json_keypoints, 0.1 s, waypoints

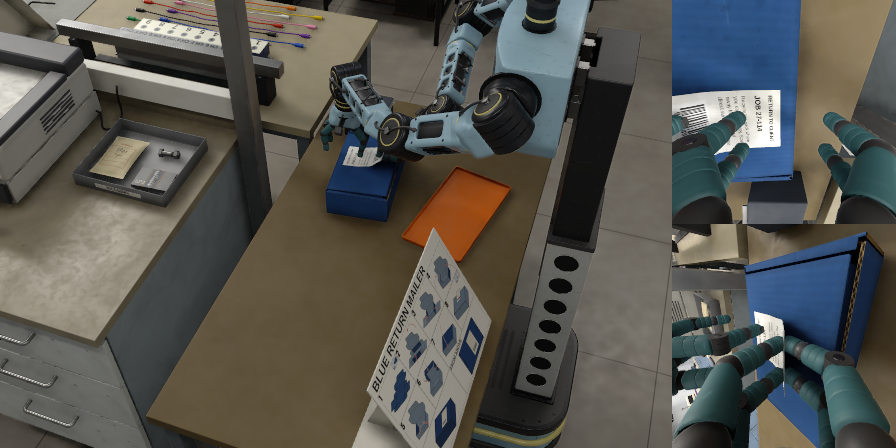R 398 -78 112, 71 5 -70, -70 -5 -71, 0, tips 19 -5 130, 19 5 130, -19 5 130, -19 -5 130. L 502 -70 112, 5 0 -100, 100 8 5, 75, tips 19 46 131, 19 -45 131, -19 -45 131, -19 46 131. Base. Camera -50 1432 1491, 25 -64 -72, -94 -33 -4
{"right": {"points": [313.3, -83.4, 196.1, 405.4, -77.0, 118.8, 391.4, -78.0, 104.6], "thumb": [18.6, -5.4, 130.1], "index": [18.6, 4.9, 130.4], "middle": [-18.6, 4.9, 129.8], "ring": [-18.6, -5.4, 129.7]}, "left": {"points": [495.7, -70.7, 231.6, 549.5, -66.6, 114.3, 454.6, -73.7, 109.2], "thumb": [18.7, 46.1, 131.0], "index": [18.6, -45.4, 131.4], "middle": [-18.6, -45.4, 131.2], "ring": [-18.6, 45.7, 131.2]}, "base": [0.0, 0.0, 0.000]}

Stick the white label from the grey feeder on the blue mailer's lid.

{"right": {"points": [314.4, -83.6, 196.5, 405.5, -77.2, 118.0, 391.2, -78.3, 103.9], "thumb": [18.6, 12.6, 120.1], "index": [18.6, -23.3, 111.8], "middle": [-18.6, -21.1, 111.8], "ring": [-18.6, 20.8, 112.2]}, "left": {"points": [495.5, -70.6, 209.6, 549.8, -66.6, 92.4, 454.3, -73.7, 87.1], "thumb": [18.7, 46.3, 131.0], "index": [18.6, -45.8, 131.4], "middle": [-18.6, -45.7, 131.2], "ring": [-18.6, 46.0, 131.2]}, "base": [-0.1, -0.5, 0.000]}
